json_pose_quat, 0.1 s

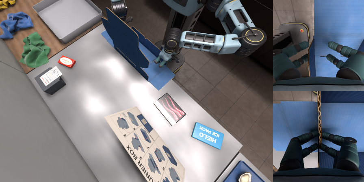R 456 -98 853, 1 0 -100, -2 100 0, 1, tips 19 -6 126, 19 12 116, -19 7 120, -19 -7 120. L 388 228 865, 1 -2 -100, 100 0 1, 41, tips 19 28 113, 19 -29 113, -19 -29 113, -19 29 113. Base. Camera 790 436 1577, -19 -24 -95, -74 67 -2
{"right": {"position": [0.456, -0.098, 0.853], "rotation": [0.006, -0.009, 1.000, -0.001], "gripper": 0.001, "thumb": [0.019, -0.006, 0.126], "index": [0.019, 0.012, 0.116], "middle": [-0.019, 0.007, 0.120], "ring": [-0.019, -0.007, 0.120]}, "left": {"position": [0.388, 0.228, 0.865], "rotation": [0.009, 0.707, 0.707, -0.004], "gripper": 0.041, "thumb": [0.019, 0.028, 0.113], "index": [0.019, -0.029, 0.113], "middle": [-0.019, -0.029, 0.113], "ring": [-0.019, 0.029, 0.113]}, "base": [0.000, 0.000, 0.000]}

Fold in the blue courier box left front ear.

{"right": {"position": [0.456, -0.098, 0.848], "rotation": [0.002, -0.010, 1.000, -0.001], "gripper": 0.000, "thumb": [0.019, -0.005, 0.126], "index": [0.019, 0.011, 0.116], "middle": [-0.019, -0.001, 0.117], "ring": [-0.019, 0.001, 0.117]}, "left": {"position": [0.443, 0.222, 0.867], "rotation": [0.002, 0.706, 0.708, 0.000], "index": [0.019, -0.028, 0.113], "ring": [-0.019, 0.029, 0.114]}}
